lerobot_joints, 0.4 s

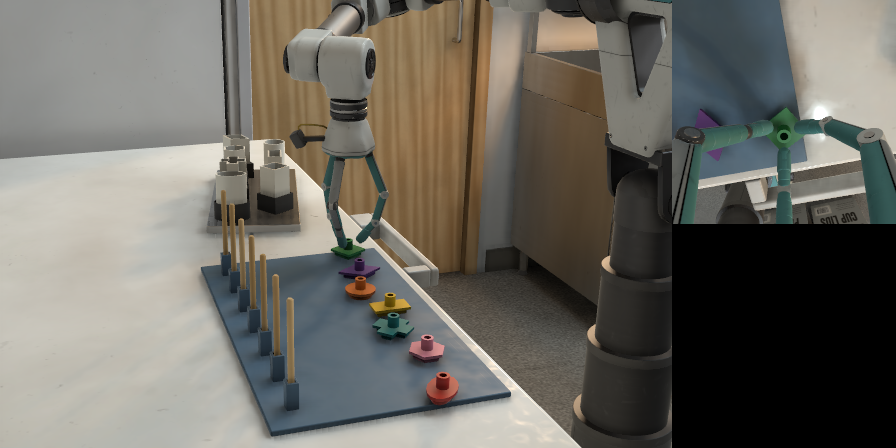R joints 80 67 -97 115 -101 77 5, 395 -263 902, 0 0 -100, -70 -71 0, 27, tips 0 -20 200, 17 10 200, -17 10 200. Torso joints 429. Base. Camera 903 1022 1425, -33 -88 -34, -94 35 0
{"j1.pos": 80.2, "j2.pos": 67.0, "j3.pos": -97.2, "j4.pos": 115.5, "j5.pos": -101.2, "j6.pos": 77.1, "j7.pos": 4.7, "grip.pos": 15, "thumb_x.pos": 0.0, "thumb_y.pos": -20.3, "thumb_z.pos": 199.8, "index_x.pos": 17.0, "index_y.pos": 9.6, "index_z.pos": 199.8, "middle_x.pos": -17.1, "middle_y.pos": 10.2, "middle_z.pos": 199.5, "t1.pos": 429.4, "forward.pos": 0.0, "left.pos": 0.0, "turn_left.pos": 0.0}

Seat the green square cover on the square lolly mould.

{"j1.pos": 79.3, "j2.pos": 66.7, "j3.pos": -97.6, "j4.pos": 115.0, "j5.pos": -102.1, "j6.pos": 76.1, "j7.pos": 4.7, "grip.pos": 13, "thumb_x.pos": 0.0, "thumb_y.pos": -16.3, "thumb_z.pos": 199.8, "index_x.pos": 14.0, "index_y.pos": 7.6, "index_z.pos": 199.8, "middle_x.pos": -15.1, "middle_y.pos": 8.2, "middle_z.pos": 199.5, "t1.pos": 429.4, "forward.pos": 0.0, "left.pos": 0.1, "turn_left.pos": 0.0}
